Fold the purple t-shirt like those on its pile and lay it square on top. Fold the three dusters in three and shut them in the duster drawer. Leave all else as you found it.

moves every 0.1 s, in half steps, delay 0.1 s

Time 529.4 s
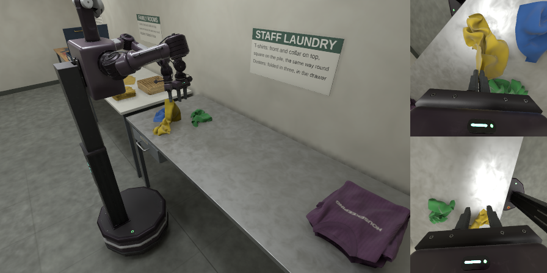C532 R457647591500600500434500425038e464553522 L429670642507596473505527596002e358572677

L484438494510532498500
L483440496510534498500
L484440497513534498500
L484440497513532498500
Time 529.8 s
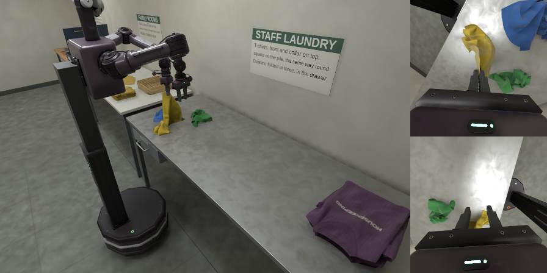C532 R457647591500600500434500425038e464552522 L426657641503598480530519594002e358562676

L485440495511532499500
L484438497510532498500e500452484
L484438497510532498500
L484440497511532499500
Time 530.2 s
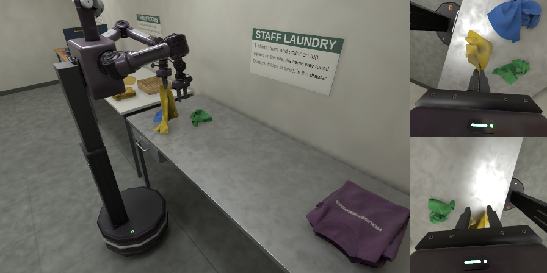C532 R457647591500600500434500425038e464552522 L423644640501599488552510585002e356551674

L484440497511532499500
L485440495511532499500
L485438495513532498500e491440474
L487442497510530498500e489436470
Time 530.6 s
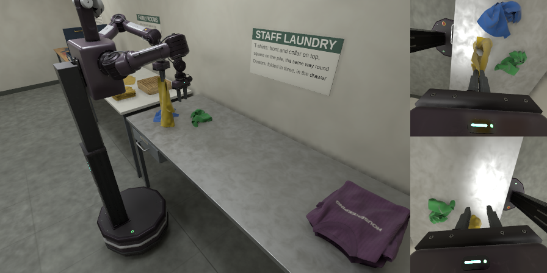C532 R457647591500600500434500425038e464552522 L420630640500600496571503570002e354542671

L491464498506518500500
hold
L497500500500502500500
hold
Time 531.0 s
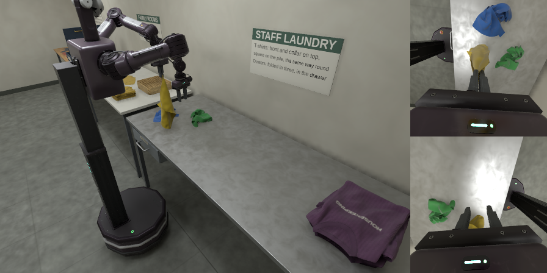C532 R457647591500600500434500425038e464552522 L419624639500600500579500561002e352533667

hold
hold
hold
hold
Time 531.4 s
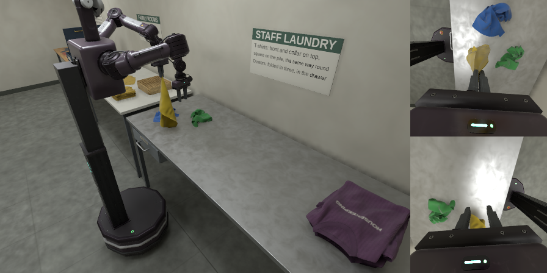C532 R457647591500600500434500425038e464552522 L419624640500600500579500561002e352533667

L496498499
hold
hold
hold
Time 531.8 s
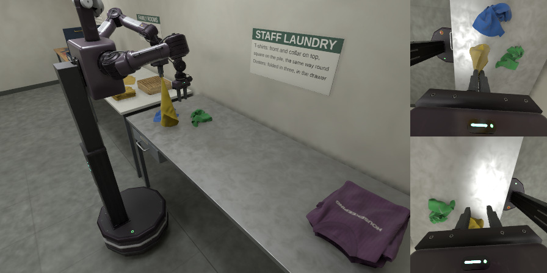C532 R457647591500600500434500425038e464552522 L419624640500600500579500561002e352533668

hold
hold
hold
hold
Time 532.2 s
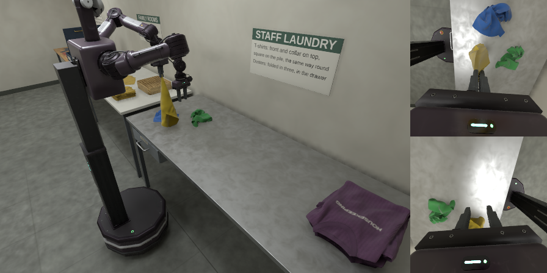C532 R457647591500600500434500425038e464552522 L419624640500600500579500561002e352533668

hold
hold
B500499500
B500496500
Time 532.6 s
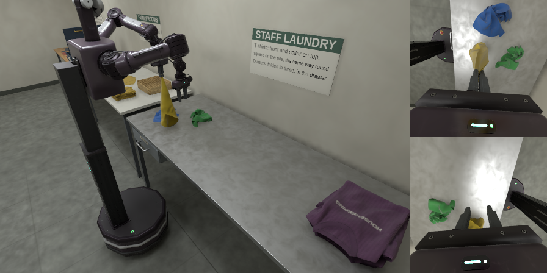C532 R457647591500600500434500425038e464552522 L419624640500600500579500561002e352533668

B500490500
B500483500
B500477500
B500472499
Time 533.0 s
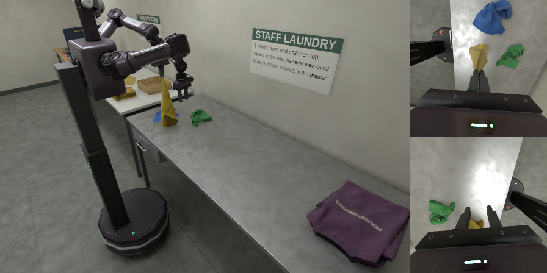C532 R459647588500600499434500425038e466552519 L421624636501600500579500561002e354533664

B500467499
B500462500
B500457500
B500453499
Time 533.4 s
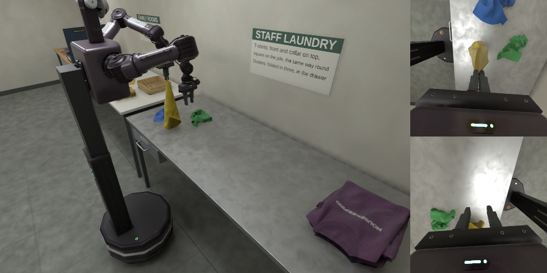C532 R469647575500600500434500425038e475552508 L431624623500600500579500561002e363533653

B500450499
B500446500
B500443500
B500441499
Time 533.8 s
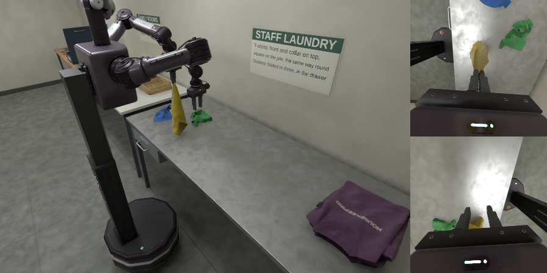C532 R483647557500600500434500425038e489552490 L445624605500600500579500561002e377533636

B500439499
B500438499
B500437500
B500437499
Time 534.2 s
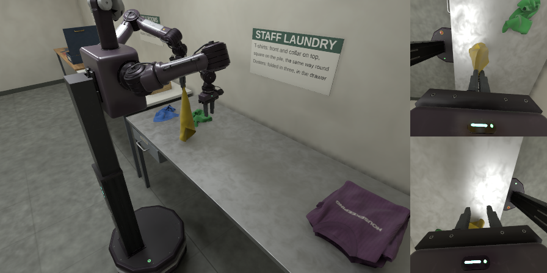C532 R500647535500600500434500425038e505552469 L462624584500600500579500561002e394533615

B500438499
B499439499
B499440500
B500443500
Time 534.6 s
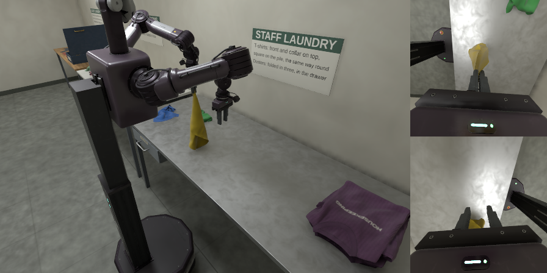C532 R517647513500600500434500425038e521552447 L479624562500600500580500561002e411533593

B500446499
B500449499
L496500502 B500453500
B500457500
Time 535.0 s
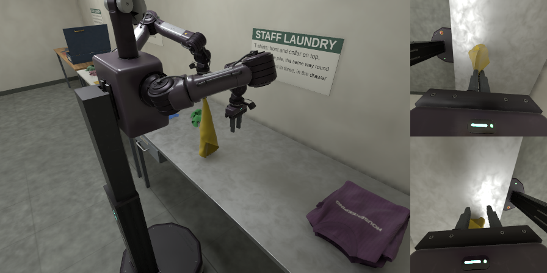C532 R532647494500600500434500425038e536552427 L494624543500600500580500560002e426533573

B500462499
B500467499
B500472500
B500477500
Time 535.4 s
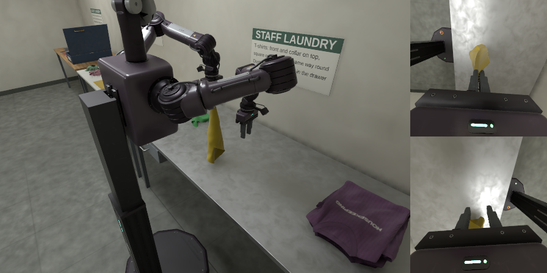C532 R541647481500600500433500425038e546552413 L504624529500600500580500560002e436533560

B500483500
B500489500
hold
hold
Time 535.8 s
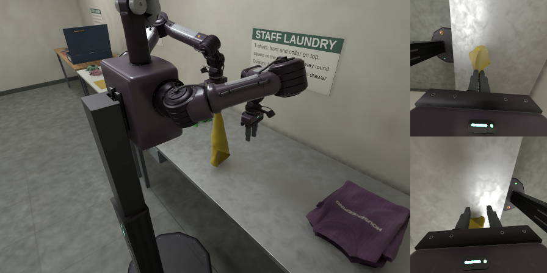C532 R546647476500600500433500425038e551552407 L508624524500600500580500560002e441533554

hold
hold
hold
hold
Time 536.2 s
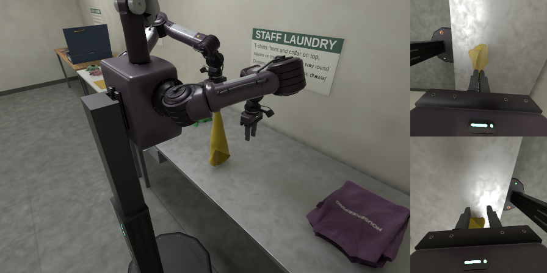C532 R545647476500600500434500425038e551552407 L507624525501600500580500560002e441533554

hold
hold
hold
hold
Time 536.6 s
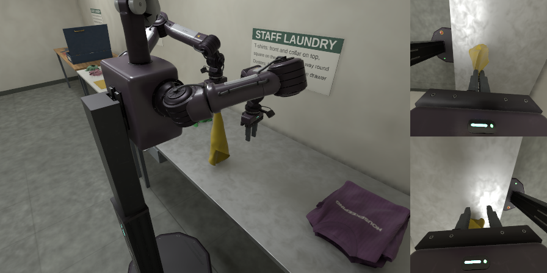C532 R545647476500600500433500425038e551552407 L508624525500600500580500560002e441533553

hold
hold
hold
hold
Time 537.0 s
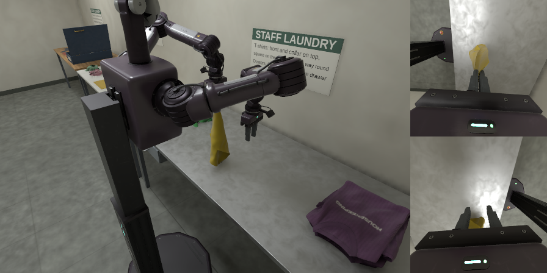C532 R545647476500600500433500425038e551552407 L507624525500600500580500560002e441533553

hold
hold
hold
hold
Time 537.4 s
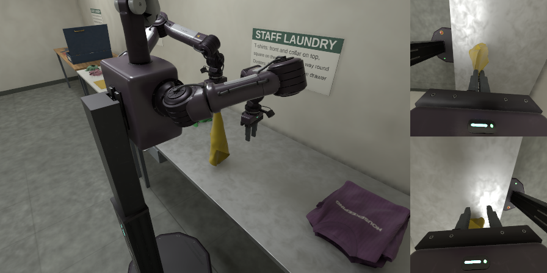C532 R545647476500600500433500425038e551552407 L508624525500600500580500560002e441533553

hold
hold
hold
hold
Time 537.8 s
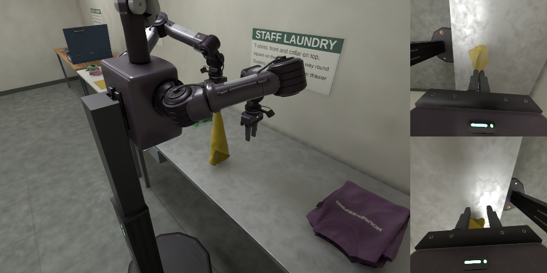C532 R545647476500600500433500425038e551552407 L508624525500600500580500560002e441533553

hold
hold
hold
hold
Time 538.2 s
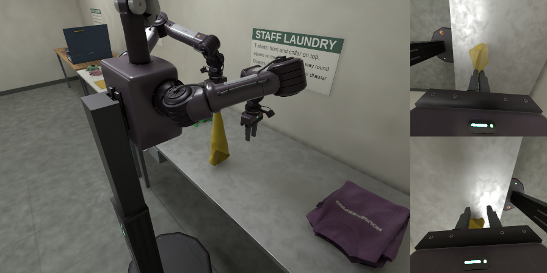C532 R545647476500600500433500425038e551552407 L508624525500600500580500560002e441533553

hold
hold
hold
hold
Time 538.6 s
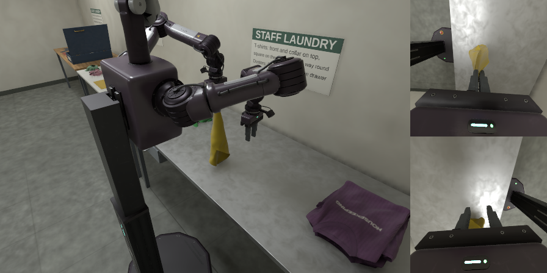C532 R545647476500600500433500425038e551552407 L508624525500600500580500560002e441533553

hold
hold
hold
hold
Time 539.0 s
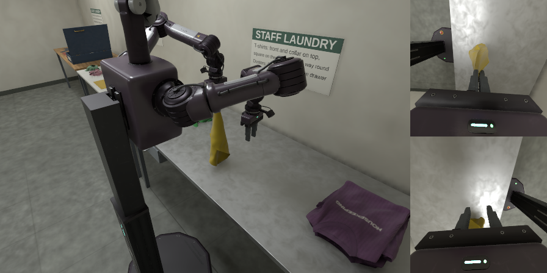C532 R545647476500600500433500425038e551552407 L508624525500600500580500560002e441533553

hold
hold
R487502500507510504507 L502498501500490500500
R479506500515520507500 L509498502500480500500
R476506498518524507500 L511498502500478500500
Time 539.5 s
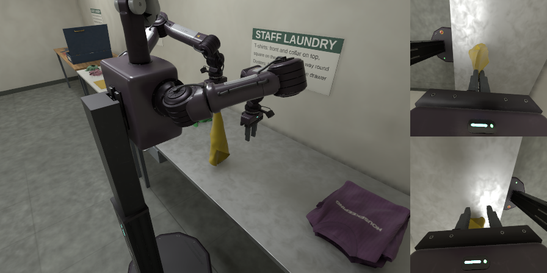C532 R544647476499600502431500427038e552553405 L508624525500600500578500563002e441534553

R477506496518524507500 L511500502500478500500
R477506499518524507500 L511500502500478500500
R477506502518524507500 L511498502501478498500
R476506500516524509500 L510498503501476498500e512494489
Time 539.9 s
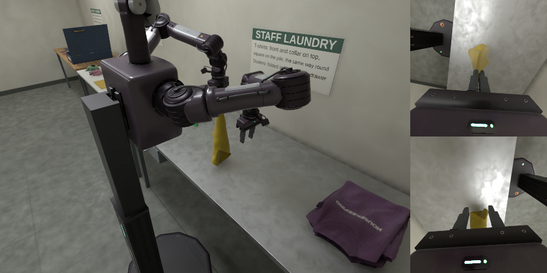C532 R540649476495599516419505441045e552558395 L511624526500600500566500575002e444535553

R477506499516524509500 L509498502500476500500e512486484
R477506499518524507500 L509498502500478500500e512492486
R477506499518524507500 L510498503498478499500e512502495
R476506500518524507500 L510500503498478499500
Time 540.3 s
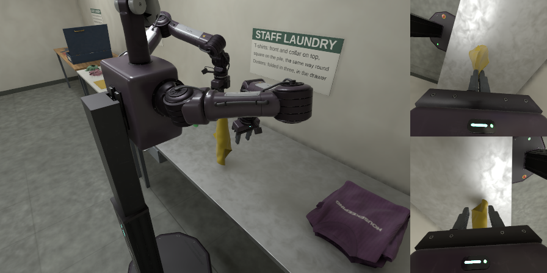C532 R535650476494595529409507458045e550563385 L514624526500600501552499585002e446533550

R477506502518524507500 L510500503500476500500
R479506500518524507500 L510498503500476500500
R479504500519524509500 L510498503500478500500
R477504499518524510500 L510498503500478500500
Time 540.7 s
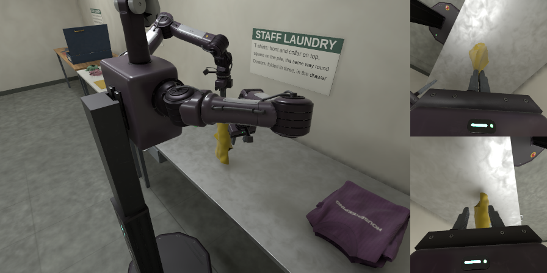C532 R531652476495590543403506477045e547568376 L517624527500600500536500593002e448534550

R479504497516524509500 L509498502501478498500
R479504500518524507500 L509498502501478498500
R479506503519522506500 L509500505500476500500e513498488
R480508514518520500500 L510500506500476500500e514490481
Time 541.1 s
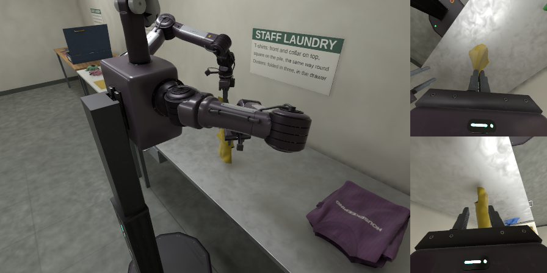C532 R527653476499583555400501496045e543572368 L520624527500600500520499598002e450536549

R479510527520520496500 L513498503500476500500e514494483
R478512531521520494500 L513498503500474500500
R478512531519520493500e516522530 L513500503498474499500
R480512530519520493500 L513500503500474497500
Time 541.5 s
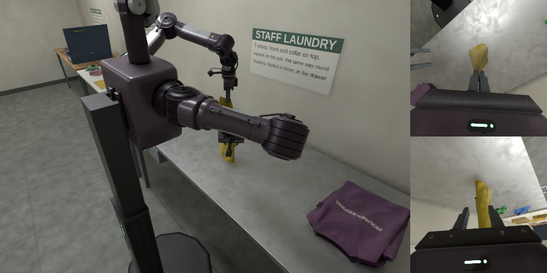C532 R523656481510574566401502512045e543577368 L523624528500600500501500600002e453535546

R478512531522520493500 L511498502500474500500
R480512530522520493500e511564546 L511498502500474500500
R479512527521520491500e506580555 L513498500500476500500
R481512528521520491500e496594563 L513498500500476500500
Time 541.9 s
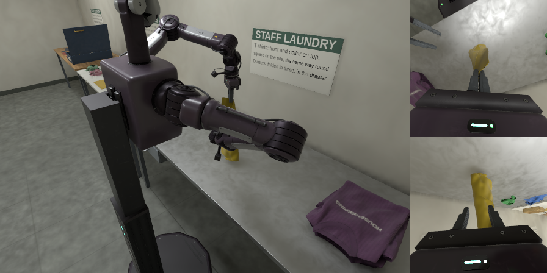C532 R519659488524563574404504528045e546586377 L527624529500600500481500598002e455537546

R480512530521520491500e484604565 L511498502500474500500
R480510530521520491500e473604572 L513500503501474498500
R478510529522522493500e458602567 L513500503501474498500e516502485
R478510529522522493500e443600554 L511498502500474500500e515494479
